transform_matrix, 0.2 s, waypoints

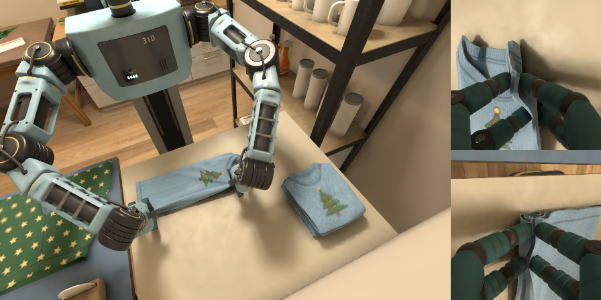R 450 -174 24, -50 3 -87, -86 5 50, 1, tips 18 -2 129, 19 16 129, -19 10 129, -19 -6 128. L 469 135 26, -50 3 -87, 87 -5 -50, 1, tips 18 -2 129, 19 -18 130, -19 0 129, -19 17 129. Base. Camera 797 -22 643, -58 22 -78, 43 90 -7
right matrix: -0.058 -0.864 -0.499 0.450 -0.998 0.051 0.027 -0.174 0.002 0.500 -0.866 0.024; gripper: 0.001; thumb: 0.018 -0.002 0.129; index: 0.019 0.016 0.129; middle: -0.019 0.010 0.129; ring: -0.019 -0.006 0.128
left matrix: 0.061 0.866 -0.497 0.469 0.998 -0.053 0.031 0.135 0.001 -0.498 -0.867 0.026; gripper: 0.001; thumb: 0.018 -0.002 0.129; index: 0.019 -0.018 0.130; middle: -0.019 0.000 0.129; ring: -0.019 0.017 0.129
base: 0.000 0.000 0.000

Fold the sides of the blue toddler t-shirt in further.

right matrix: -0.058 -0.867 -0.494 0.450 -0.998 0.051 0.026 -0.175 0.003 0.495 -0.869 0.025; gripper: 0.057; thumb: 0.018 -0.036 0.132; index: 0.019 0.035 0.131; middle: -0.019 0.036 0.131; ring: -0.019 -0.036 0.131
left matrix: 0.060 0.872 -0.487 0.469 0.998 -0.053 0.029 0.135 -0.001 -0.487 -0.873 0.026; gripper: 0.057; thumb: 0.018 0.036 0.131; index: 0.019 -0.034 0.131; middle: -0.019 -0.037 0.131; ring: -0.019 0.036 0.131
